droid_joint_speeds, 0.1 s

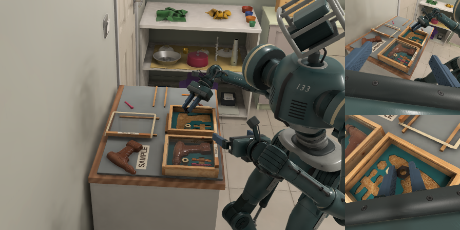R joints -46 15 63 131 -94 69 -46, 248 -447 92, 78 19 -60, 24 -97 1, 24. L joints 49 40 -26 101 123 -79 126, 433 97 319, -14 -96 -25, -98 17 -10, 110. Torso joints 371. Base. Camera 1155 932 1032, -44 -74 -51, -87 50 3

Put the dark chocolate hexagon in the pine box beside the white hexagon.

[0.14, 0.18, -0.53, 0.20, -0.25, -0.01, 0.06, 0.80, 0.00, 0.00, 0.00, 0.00, 0.00, 0.00, 0.00, 0.00, 0.000, 0.000, 0.000, 0.00]
